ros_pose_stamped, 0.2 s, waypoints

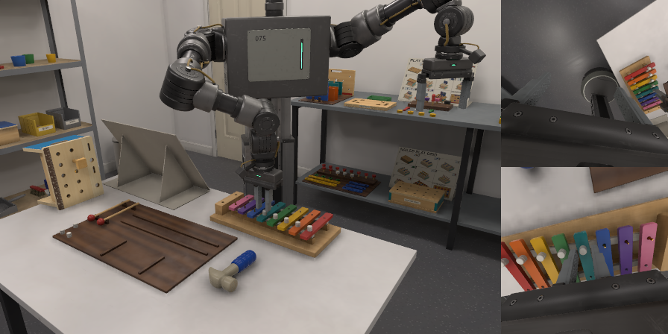R 418 -107 90, 0 0 -100, -69 -72 0, 24. L 537 354 401, 0 0 -100, 0 -100 0, 110. Base. Camera 1507 -284 643, -93 12 -36, 14 99 -3
right_pose: {position: {x: 0.4180, y: -0.1074, z: 0.0902}, orientation: {x: 0.927, y: -0.375, z: 0.003, w: 0.001}}
right_gripper: {position: 0.0239}
left_pose: {position: {x: 0.5368, y: 0.3537, z: 0.4005}, orientation: {x: 1.000, y: 0.000, z: 0.000, w: 0.000}}
left_gripper: {position: 0.1100}
base: {forward: 0.0000, left: 0.0000, turn_left: 0.000}

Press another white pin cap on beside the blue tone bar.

right_pose: {position: {x: 0.4132, y: -0.1537, z: 0.1040}, orientation: {x: 0.927, y: -0.375, z: 0.002, w: 0.001}}
right_gripper: {position: 0.0269}
left_pose: {position: {x: 0.5365, y: 0.3535, z: 0.4007}, orientation: {x: 1.000, y: 0.000, z: 0.000, w: 0.000}}
